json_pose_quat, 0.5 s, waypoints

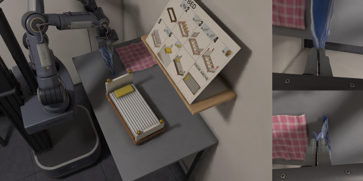R 433 -25 997, 17 0 -99, -99 -1 -17, 2. L 432 188 996, 17 0 -99, -99 0 -17, 3. Base. Camera 138 -1022 2019, 25 54 -81, 91 -40 1
{"right": {"position": [0.433, -0.025, 0.997], "rotation": [0.058, -0.707, 0.702, -0.059], "gripper": 0.002}, "left": {"position": [0.432, 0.188, 0.996], "rotation": [0.059, -0.706, 0.703, -0.062], "gripper": 0.003}, "base": [0.000, 0.000, 0.000]}

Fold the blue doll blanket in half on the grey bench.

{"right": {"rotation": [0.059, -0.707, 0.702, -0.060], "gripper": 0.000}, "left": {"rotation": [0.058, -0.706, 0.703, -0.063], "gripper": 0.004}}
